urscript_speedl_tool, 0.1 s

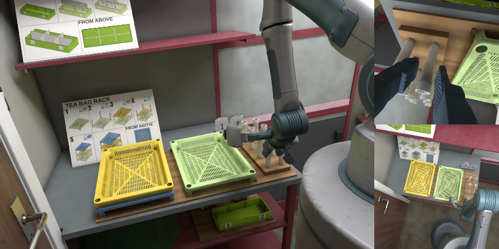R 239 502 775, -3 76 64, -100 0 -4, 30. Base. Camera 612, -4 42 90, 100 10 0

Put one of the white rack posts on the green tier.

speedl(in_tool([0.007, -0.005, 0.160, 0.00, 0.00, 0.00]), a=5)
rq_move(169)
set_base([0.000, 0.000, 0.00])
